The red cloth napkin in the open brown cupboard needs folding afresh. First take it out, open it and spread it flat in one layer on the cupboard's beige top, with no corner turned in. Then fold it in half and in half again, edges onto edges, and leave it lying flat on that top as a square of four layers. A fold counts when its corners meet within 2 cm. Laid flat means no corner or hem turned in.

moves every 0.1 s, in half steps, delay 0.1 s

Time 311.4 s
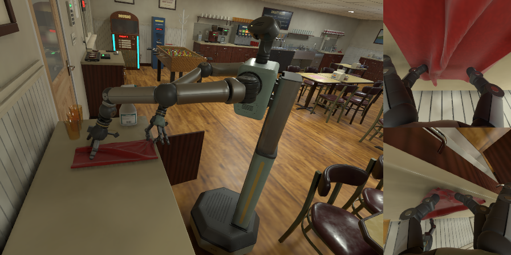C529 R456657487477582448587493451029t500475645i523603629m500523646r477595636e527568572 L387657449464591477540493409080t500550645i523397629m500452646r477398629e480568442

Rt500500501
hold
hold
hold
hold
L504500500
hold
Lm500500501
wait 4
L502500504
L500500509
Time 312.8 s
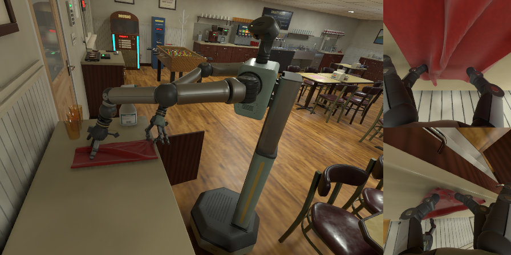C529 R456657487477582448587493450029t500475645i523603629m500523646r477595636e527568572 L387657449464590478540493409080t500550645i523397629m500452647r477398629e480568442

Rt500500499 L498500514m500499500
L496500515
L495500518m500497500
L497500517m500496500
L497500517m500495500
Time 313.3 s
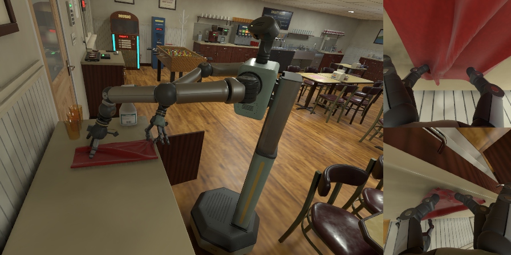C529 R456657487477582448587493450030t500475644i523603629m500523646r477595636e527568572 L385657452464591477540493409078t500550645i523397629m500455647r477398629e479569447

L498500514m500494500
L499498513
Rt500501501 Lm500494500
Lm500494500
hold
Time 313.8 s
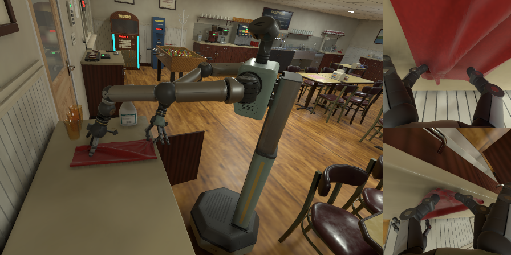C529 R456657487477582448587493451030t500475644i523603629m500523646r477595636e527568572 L384657455464591477540493409080t500550645i523397629m500453647r477398629e479570452

L503500503
hold
hold
hold
L505500502503502501500m500497500
L504502500503504503500
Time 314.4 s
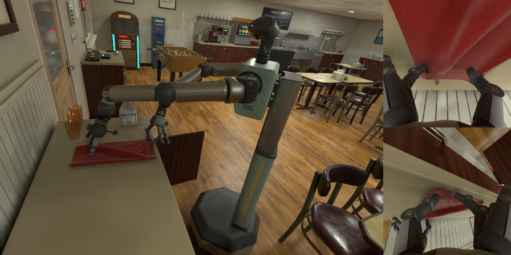C529 R456657487477582448587493450029t500476645i523603629m500523646r477595636e527568572 L384657455464590477540493409082t500550645i523397629m500451647r477398629e479570452

L504502498503504503500m500498500
L504500500503504501500
L505500502503502501500m500499500
hold
Lm500500499
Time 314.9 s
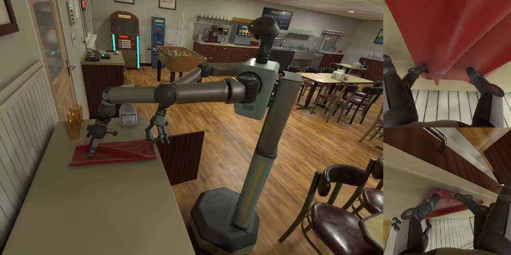C529 R456657487477582448587493450029t500476645i523603629m500523646r477595636e527568572 L384657455462591482538497407082t500550645i523397629m500450647r477398629e479569446

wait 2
Rt500499500 L504498500m500501501
L504500500m500501501
hold
Lm500501501
hold
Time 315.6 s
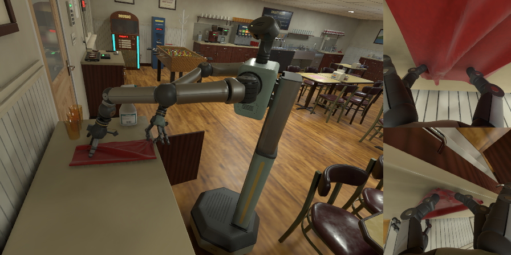C529 R456657487477582448587493450030t500475645i523603629m500523646r477595636e527568572 L384657455461591482538498407082t500550645i523397629m500451646r477398629e479570446

Lm500502501
hold
hold
L504502498
L504502498500502500500
L504502498502502499500m500502500
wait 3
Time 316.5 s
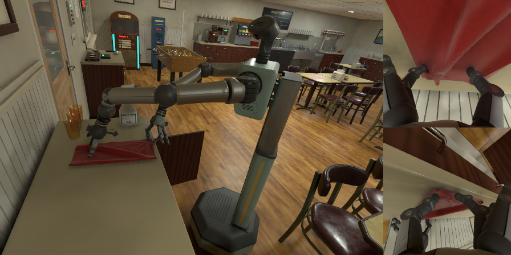C529 R456657487477582448587493450029t500475645i523603629m500523646r477595636e527568572 L384657455461591484537499407081t500550645i523397629m500452646r477398629e480570445

L505502498
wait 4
L505504498501500502500
Lm500503501
hold
L504502500500500500500m500500501
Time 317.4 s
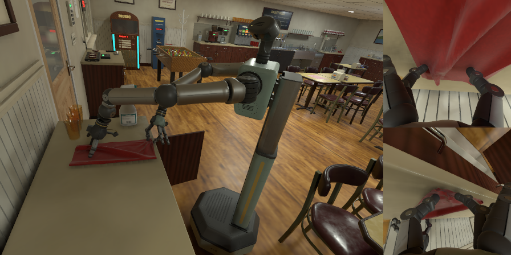C529 R456657487477582448587493450030t500475645i523603629m500523646r477595636e527568572 L384657455460590485537500407079t500549645i523397629m500453647r477398629e480570443

Lm500499500
Lm500499500
hold
Lt500501500
hold
Rt500500499
Lt500505499m500495499
Lt500510499m500490499
Rt500501500 Lt500515499m500485499
Lt500519498m500481499
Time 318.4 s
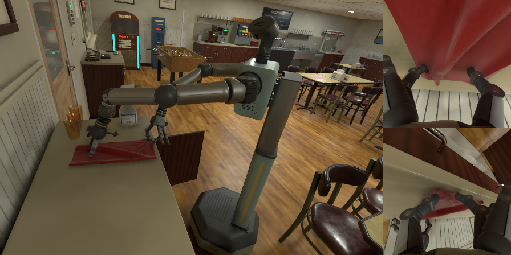C529 R456657487477582448587493450030t500475644i523603629m500523646r477595636e527568572 L384658455460590485537500407084t500552645i523397629m500450646r477398629e480570443

Lt500513499m500479498
Rt500500501 Lt500508500m500480497
L504500500t500507501m500486498
Rt500500501 Lm500499501
L504500500t500503500m500508502
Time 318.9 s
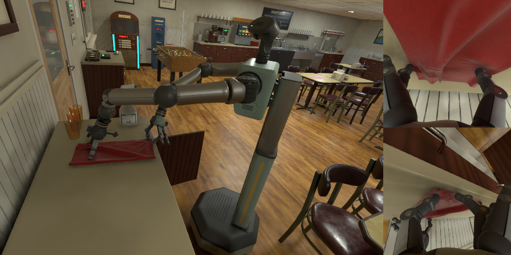C529 R456657487477582448587493450029t500476645i523603629m500523646r477595636e527568572 L384658455460591485536500407126t500569644i523397629m500423644r477398629e480570443

L504502500m500510503
Lt500494501m500507503
Lt500488502i500503503m500512504r500503503
Lt500484503i500506505m500518505r500505505
Lt500483503i500506505m500521505r500506505
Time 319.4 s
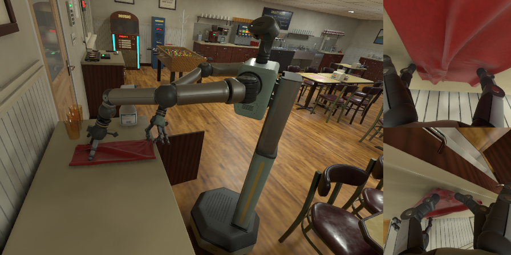C529 R456657487477582448587493450029t500475645i523603629m500523646r477595636e527568572 L384658455460590484537500407124t500571644i523398629m500430647r477398629e480570443

Li500506505m500517504r500506505
L504506498t500491501i500506505m500511502r500506505
L504506498t500496501i500506505m500504501r500507505
L504504498t500499500i500506504m500501500
Li500503502m500499499
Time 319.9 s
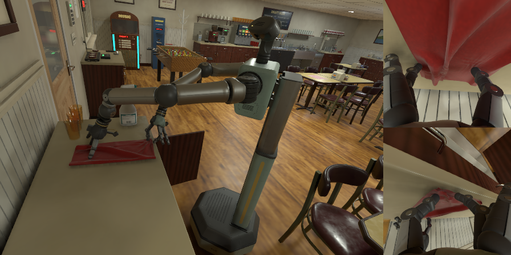C529 R456657487477582448587493450029t500475645i523603629m500523646r477595636e527568572 L384657455460590485537501407103t500560646i523406637m500440650r477406637e480570443

L504502498t500501499i500499499m500498498r500502501
Li500499499m500497498
Li500498498r500498499
Lt500500499i500498498r500496497
Li500496497r500494496
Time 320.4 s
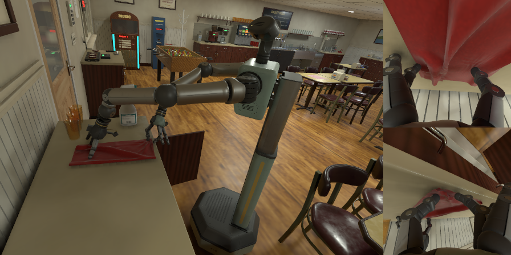C529 R456657487477582448587493450029t500476645i523603629m500523646r477595636e527568572 L384657455460591485537500407105t500560646i523409638m500438648r477411639e480570443

Li500495497r500494496
Lt500501500i500495497r500495496
Li500497497m500499500r500496497
Li500497497r500497497
Rt500499500 Li500497497
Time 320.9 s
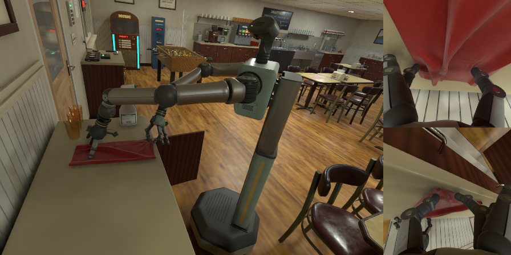C529 R456657487477582448587493450029t500476645i523603629m500523646r477595636e527568572 L384658455460591485536500407106t500560645i523402633m500437648r477403634e480570443

Lr500498498
L504496500500500500500
L504488500t500492501i500496496m500513502
L503472501503500501500t500480501i500498499m500531502r500498499
L503466503501496502500t500469499i500501501m500549497r500502501
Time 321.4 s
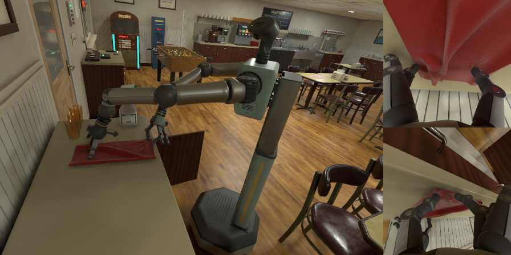C529 R456657487477582448587493450029t500476645i523603629m500523646r477595636e527568572 L384657455461591484536500407105t500559645i523404634m500437648r477403634e480569443

L503470507496492502500t500506499i500494494m500491498r500495495
L503484507496494502500t500511499m500479497
L503492503498496501500t500513499m500474498
Lt500500498m500495497
Lt500494499m500506499
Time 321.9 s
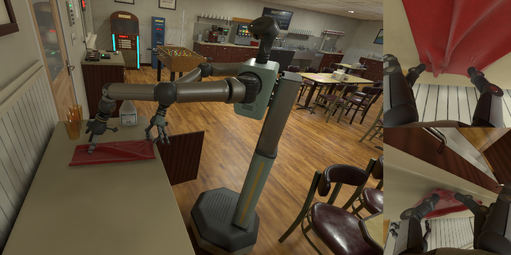C529 R456657487477582448587493450029t500475645i523603629m500523646r477595636e527568572 L384652455460590482540499408091t500554646i523402633m500445648r477399630e480567444

R503498501500500500500t500499501 Lt500493499m500510499
Lt500495500m500510500
Lt500499500m500505500
Lm500504500
Lt500499500m500502500
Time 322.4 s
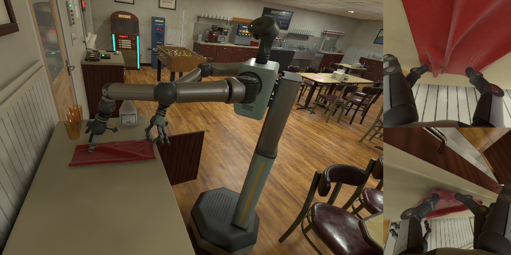C529 R456657487477582448587493450030t500475645i523603629m500523646r477595636e527568572 L383652455460590482540499409075t500548645i523402633m500455647r477398629e480567444

Lt500498500
Lt500499500m500504500
L504492505496494502500t500487499i500498498m500521497r500502502
L503486512492488501500t500501500i500496496m500499500r500499500
L502480519490484502500t500498500m500498500
L500478520488480503500t500502500m500490501
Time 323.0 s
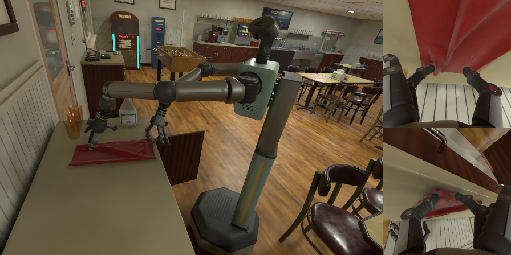C529 R456657487477582448587493450030t500475645i523603629m500523646r477595636e527568572 L383650457461589476546496411060t500543645i523403634m500465646r477398629e479567447

Rt500500499 L501482517488482503500t500501500m500495500
L504484514490486502500m500497500
hold
R504498500 L508494503498496501500
L508496499
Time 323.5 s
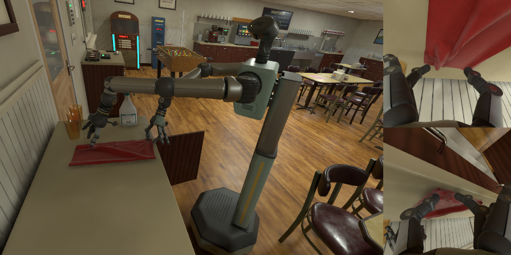C529 R456657488477582448587493451029t500475644i523603629m500523646r477595636e527568572 L382647460463586465556491418069t500544645i523403634m500458646r477397629e478567463

hold
hold
hold
R508476503 L510496502501506497500t500503500m500497500
R511456506498502501500 L516494502502514495500t500506500m500493500
R517456514496510500500 L522490499506522493500t500510500m500490500
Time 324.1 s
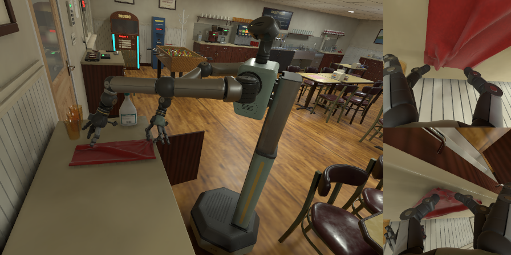C529 R457655487477582448587493450030t500475644i523603629m500523646r477595636e527567573 L382647460463587466555490417070t500544645i523403634m500457646r477397629e478567463

R522468521490518498500 L524488500507526490500t500512500m500489500
R526478528486526498500 L523488503506528489500t500513500m500488500
R528484533482530499500 L522490505506530489500t500513500m500488500
R529486535482532499500 L524490505508532488500t500512500m500488500
R531488534481532497500 L523488503508532488500t500508500m500490500
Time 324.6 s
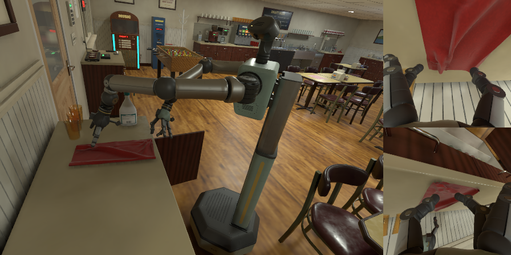C529 R461647493468578446576487436030t500475644i523603629m500523646r477595636e529566590 L387645461465591478533491406100t500559645i523403634m500442647r477397629e479563447

R532488532481532497500 L522488501508530488500t500507500
R530488533482532499500e525520555 L521490502508530488500
R528488533483532497500 L521490504508530488500
R525490531481530497500 L521490504506530489500
R520494526479530496500 L523492503506530489500
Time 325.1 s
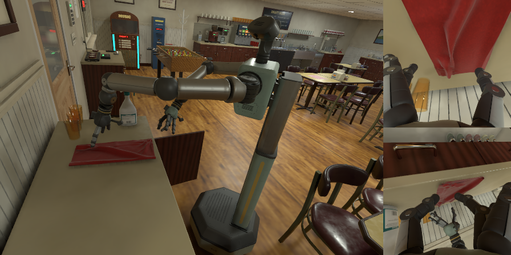C529 R468644502453569446553473420030t500475644i523603629m500523646r477595636e536572607 L392643462472596494504495400120t500569645i523403634m500432647r477397629e480560440

R519498522478528495500 L521492504506530489500
R516500521478528495500 L521494504504530489500
R515502519476526495500 L522494505499532492500
R514502516476526495500 L524496505497532493500
R512502517475526494500 L525498506496532495500
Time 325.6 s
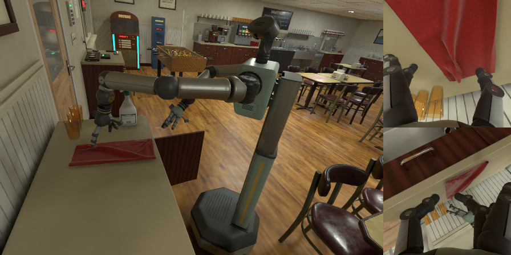C529 R472644508441561446529454416030t500475644i523603629m500523646r477595636e544582617 L397642463481598504475499403120t500569645i523403634m500432647r477397629e481559439

R512502517475526494500e526534519 L524498505496532495500
R514502516476526495500e526534515 L523498503495532494500
R514502516476528495500e528536514 L522500505495532494500
R513502518476528495500 L523500507496532495500
R513504518476526495500 L524500505496532495500e499488512
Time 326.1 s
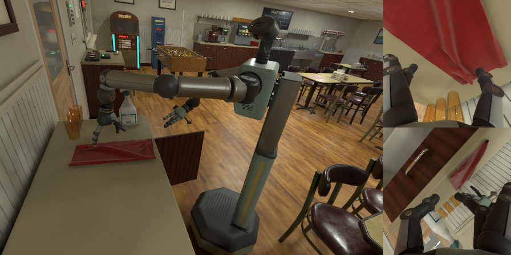C529 R475644512432552449505434425030t500475644i523603629m500523646r477595636e551591622 L402642464488599505447497416120t500569645i523403634m500432647r477397629e481557439

R512502517475526494500 L523498503496532495500e499480512
R511502515475528494500 L522496505496532495500
R513502514476528495500 L524498505495534494500
R512500517476526495500 L523498507495534494500
R512502517476526495500 L522500505496532495500
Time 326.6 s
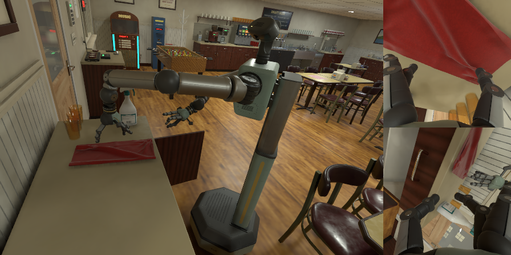C529 R477645517422546457484420443030t500475644i523603629m500523646r477595636e559602623 L408642465494600503423498436120t500569645i523403634m500432647r477397629e481554440

R511502515476526495500e519526494 L522498505496530495500
R513502514479524496500 L521498504496528495500
R509500511483520497500 L518500505498522496500
R509502509488514497500 L512500503498514496500
L507498501499508498500
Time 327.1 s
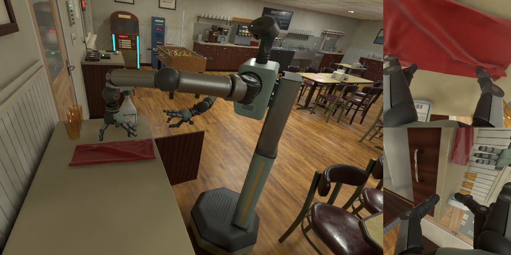C529 R479646521416543466469411466030t500475644i523603629m500523646r477595636e564609622 L412643466499600501409499459120t500569645i523403634m500432647r477397629e480552441

hold
R503498501500502500500
hold
hold
L504496500
